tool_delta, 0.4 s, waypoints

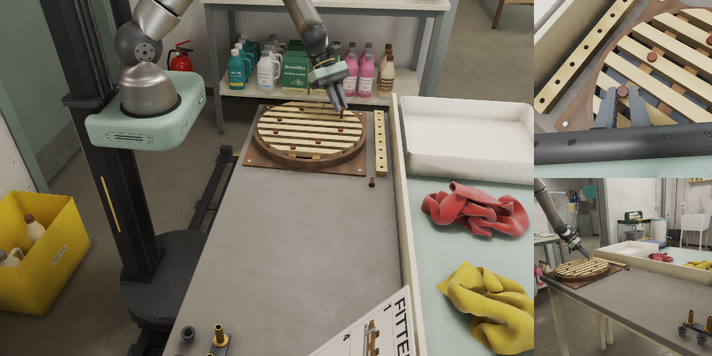R 201 624 1115, 34 77 -53, -86 3 -50, 13. Base. Camera 703, -1 62 78, 100 2 0

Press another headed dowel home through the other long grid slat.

R490500512500500500487
